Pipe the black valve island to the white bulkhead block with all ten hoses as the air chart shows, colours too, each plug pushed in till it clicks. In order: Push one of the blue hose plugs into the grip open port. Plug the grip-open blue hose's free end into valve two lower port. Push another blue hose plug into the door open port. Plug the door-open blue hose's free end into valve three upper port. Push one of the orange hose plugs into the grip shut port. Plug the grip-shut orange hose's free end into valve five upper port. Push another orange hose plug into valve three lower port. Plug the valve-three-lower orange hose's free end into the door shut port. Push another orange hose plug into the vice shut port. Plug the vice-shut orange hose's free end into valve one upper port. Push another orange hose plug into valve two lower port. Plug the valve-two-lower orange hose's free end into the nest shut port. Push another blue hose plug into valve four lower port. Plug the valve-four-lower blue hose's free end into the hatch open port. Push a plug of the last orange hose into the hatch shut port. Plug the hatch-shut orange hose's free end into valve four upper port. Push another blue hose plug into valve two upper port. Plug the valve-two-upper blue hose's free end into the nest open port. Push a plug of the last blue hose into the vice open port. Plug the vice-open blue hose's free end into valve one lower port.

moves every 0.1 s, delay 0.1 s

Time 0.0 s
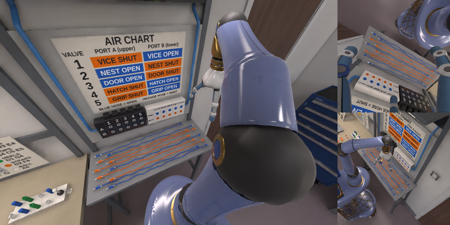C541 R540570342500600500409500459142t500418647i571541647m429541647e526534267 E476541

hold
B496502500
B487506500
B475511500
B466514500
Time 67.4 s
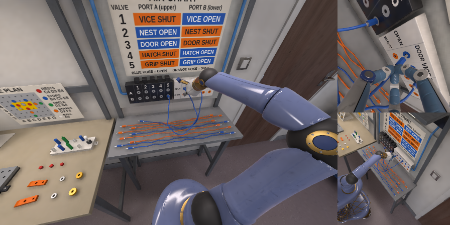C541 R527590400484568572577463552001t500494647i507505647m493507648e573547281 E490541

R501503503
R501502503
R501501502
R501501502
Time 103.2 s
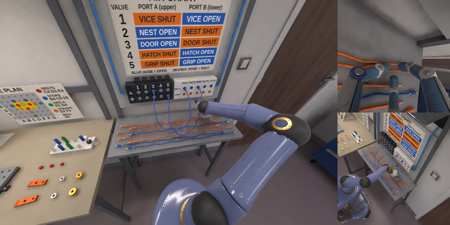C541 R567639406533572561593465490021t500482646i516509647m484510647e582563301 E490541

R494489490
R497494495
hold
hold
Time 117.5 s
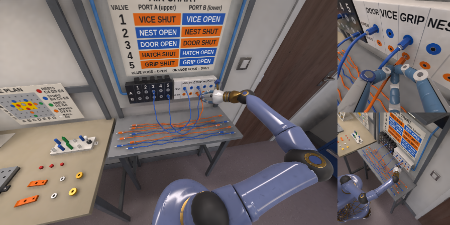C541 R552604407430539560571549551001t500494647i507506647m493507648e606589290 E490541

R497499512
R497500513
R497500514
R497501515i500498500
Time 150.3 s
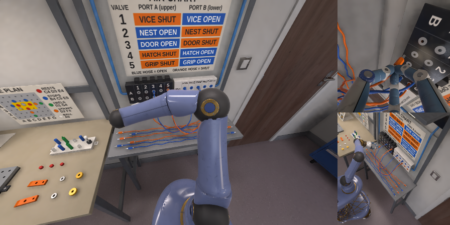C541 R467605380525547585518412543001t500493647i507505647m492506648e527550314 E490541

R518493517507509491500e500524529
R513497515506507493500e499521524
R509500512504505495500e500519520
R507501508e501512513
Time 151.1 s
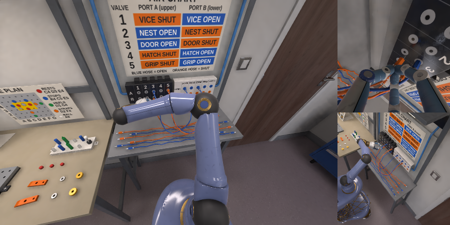C541 R474604388538536585512407534001t500493647i507505647m492506648e529560325 E490541

R501500501
hold
hold
hold
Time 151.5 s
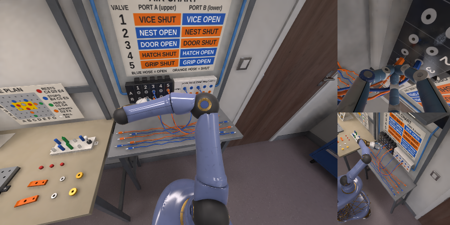C541 R474604389538536585512407534001t500493647i507505647m492506648e529560325 E490541

hold
R499502502499498499500
R498504505498496499500
R499503506
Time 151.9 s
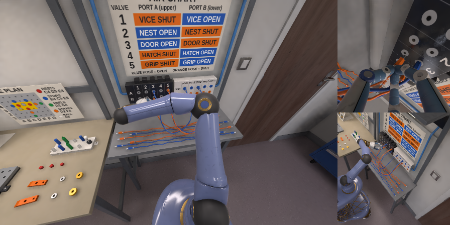C541 R474605390536537586511407536001t500493647i507505647m492506648e529561326 E490541

R501501505
R502500503500499500500
R503500503
R502499503
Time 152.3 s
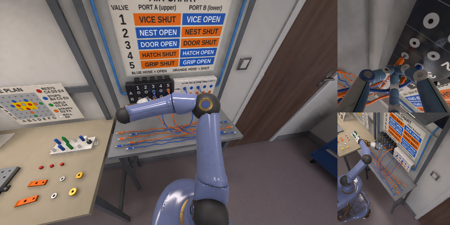C541 R475605391535537586510407536001t500493647i507505647m492506648e530561326 E490541

R501499503
R501500503
R501500503
R500500504
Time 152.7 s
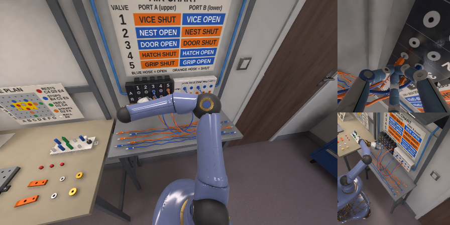C541 R475605392535537586510407536001t500493647i507505647m492506648e531561326 E490541

R499500504
hold
hold
hold
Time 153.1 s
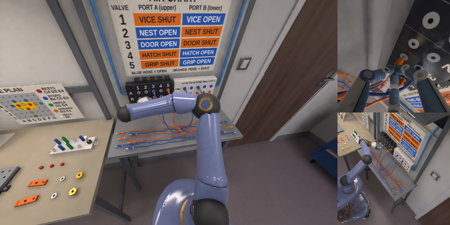C541 R474605393535537586510407536001t500493647i507505647m492506648e530561326 E490541

R500499505500499500500
R499499509
R499500512501499500500
R498501514
R498500515
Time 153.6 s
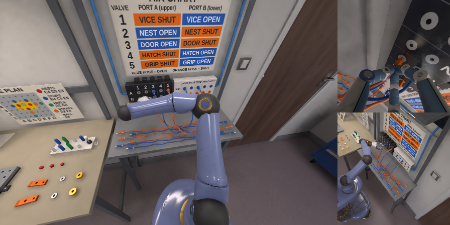C541 R474605396534537586510407535001t500493647i507505647m492506648e530562328 E490541

R498500516
R499501513
hold
R501502506
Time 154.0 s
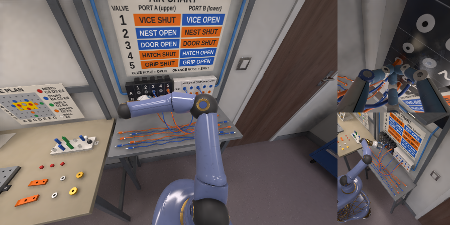C541 R473604399535537586510407535002t500492647i507505647m490503647e529563329 E490541

R502502500
R503502497
R503502495
R502501496
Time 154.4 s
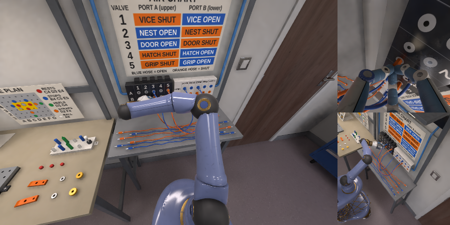C541 R474605396534536587509407535001t500493647i507505647m491503647e530562327 E490541

hold
hold
R500500500t500493500i504501500m498503500
Rt500486499i509503500m493507499
R500499499t500485499i508503500m492508499
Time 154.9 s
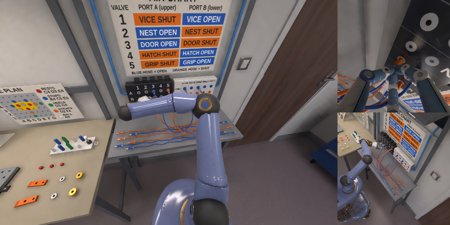C541 R474605396534536587509407535005t500491646i508506647m489505647e530562327 E490541

R500499498t500489500
R499497494t500499500m493504500
R497495487t500503501m494502501
R491488472
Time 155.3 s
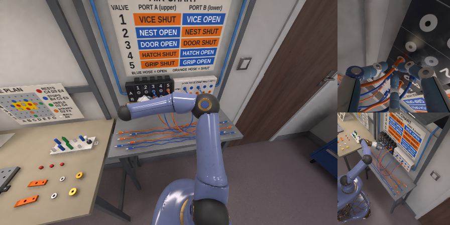C541 R473604393534536587509407535021t500480646i515509647m484511645e530561326 E490541

R484483459t500502500m496500501e492496496
R485484462500500500500t500501500m497500501e495523520
R493492480m500499501e500534528
R500498496m503498501e500522517
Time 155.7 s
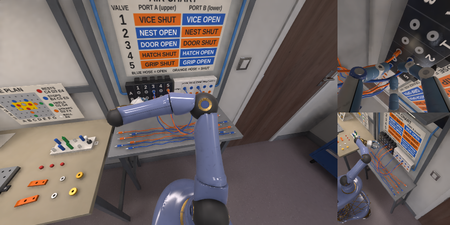C541 R468598380533537587509407536022t500482647i515509647m481511646e528567331 E490541

Rm504498500
hold
hold
R500500500500500500500
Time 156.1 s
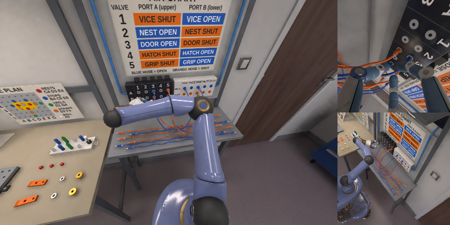C541 R468598380534537587509407536020t500482647i515509647m484509647e528568332 E490541

hold
hold
hold
hold
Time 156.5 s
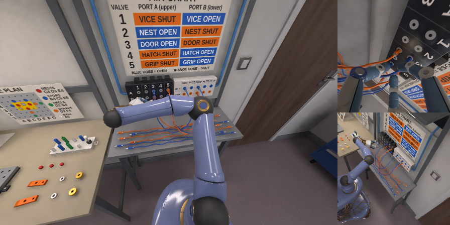C541 R468598380533537587509407536019t500482647i515509647m484509647e528568332 E490541

hold
hold
hold
hold
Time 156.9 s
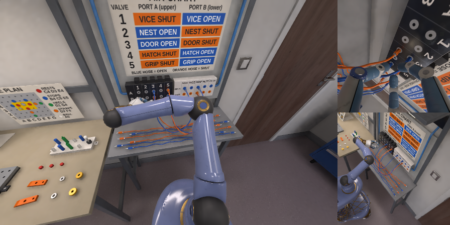C541 R468598380533537587509407536019t500482647i515509647m484509647e528568332 E490541

hold
hold
hold
hold
R504496491500502502500t500498500i502501500m498501500e502491494
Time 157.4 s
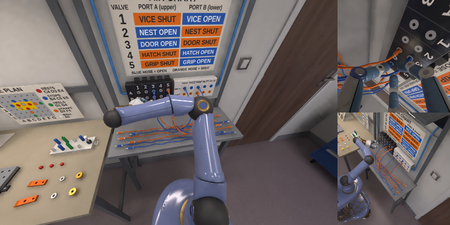C541 R468598380533537587509407536019t500482647i515509647m484509647e528568332 E490541

R509492482500504504500e505482486
R521490478501506507500i502501500e514472476
R533492480501509510500e524467467
R545494483501511512500e532465459
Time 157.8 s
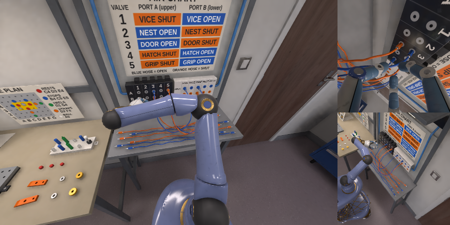C541 R475595373536538585518408534023t500480647i517510647m483510647e534558323 E490541

R550497486501511513500e536467454
R553499490500511513500e537472451
R553501494500511512500e536480454
R553502497500511512500
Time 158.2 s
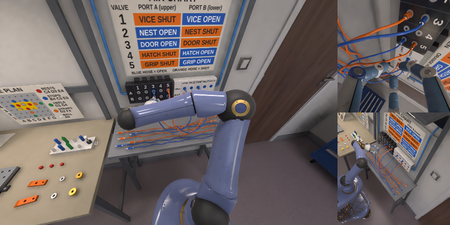C541 R496594368541544580540412527024t500480647i517510647m482510647e550546303 E490541

R554503498500511511500e542503478
R555505501501511511500e542507479
R554506502501510510500e542512482
R553506504501510510500e544518487
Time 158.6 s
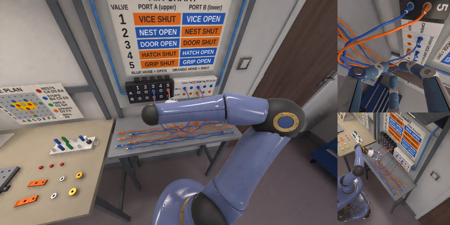C541 R518596368544550575557420519024t500480647i517510647m482510647e568549295 E490541

R553507505501510510500e543521487
R553509506501510510500e540523485
R553510508501509510500e537524484
R552511510501509510500e533524484
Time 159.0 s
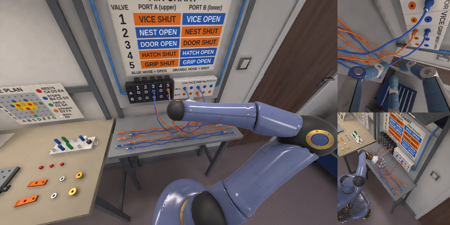C541 R543600370546557568572432509024t500480647i517510647m482510647e586559289 E490541

R551512511501509509500e529524484
R550514513502509509500e526524485
R550515514502509509500e523524487
R548517516501508509500e520524491
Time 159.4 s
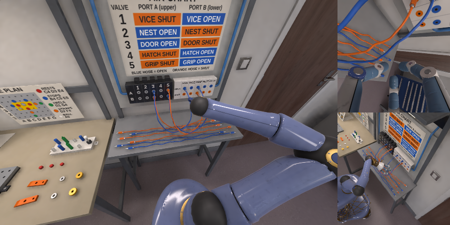C541 R565606375546562563582442497024t500480647i517510647m482510647e597570283 E490541

R546519519501508509500e517524495
R543522522502508509500e514523500
R539526525502508509500e512523506
R532530529502508509500e509523514
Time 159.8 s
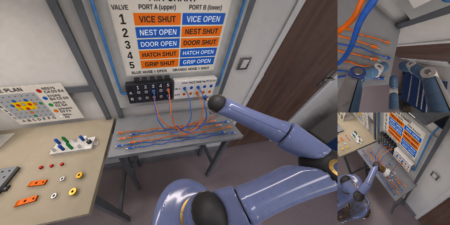C541 R583616384544568559588454487024t500480647i517510647m482510647e603580283 E490541

R524534532502507508500e505523521
R510537534501506506500e498513527
R498538533501505505500e492505530
R488535529501503503500
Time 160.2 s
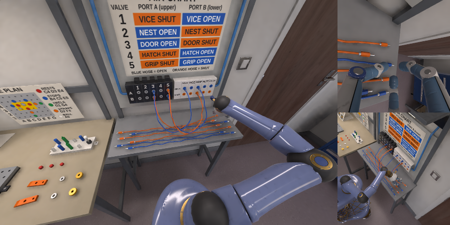C541 R589629396543571555590463478024t500480647i517510647m482510647e603586293 E490541

R485531523501501502500
R486525517501500501500
R491519512
R496510506
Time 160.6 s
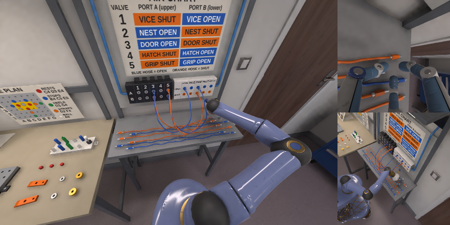C541 R584642405542572555591465476024t500480647i517510647m482510647e601590302 E490541

hold
R499500500
hold
hold
hold
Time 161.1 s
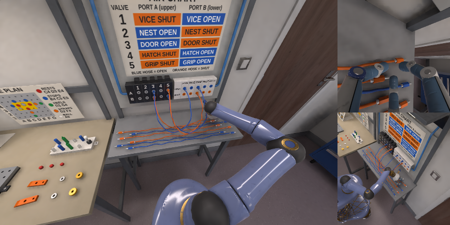C541 R583644406542572555591465476024t500480647i517510647m482510647e601591303 E490541

R503503504i499500500m501500500e498496501
R506506509500499500500e495492503
R508508514500498500500e496497504
R509509514500498500500
R508512511
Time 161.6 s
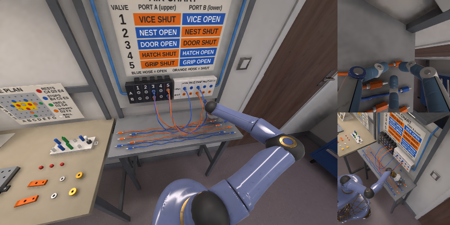C541 R586646410541572556591465478023t500480647i517510647m483510647e599590305 E490541

R505512507500499500500
R501510504e500503502
R500508501e499498501
Re499497500
